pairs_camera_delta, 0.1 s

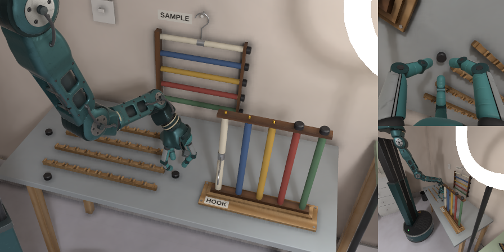R -43 117 1376, -2 77 64, -98 -13 12, 37, tips 0 -27 152, 23 13 152, -23 13 152. Base. Camera 1759, 2 -76 -64

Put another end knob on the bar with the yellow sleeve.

position x=-1 y=+9 z=+6 rotation rx=+0.1 ry=+0.1 rz=-0.1 grip=-1 thumb thumb_x=+0 thumb_y=+0 thumb_z=+0 index index_x=-1 index_y=-1 index_z=+0 middle middle_x=+0 middle_y=+0 middle_z=+0 | base forward=+0 left=+0 turn_left=+0.0
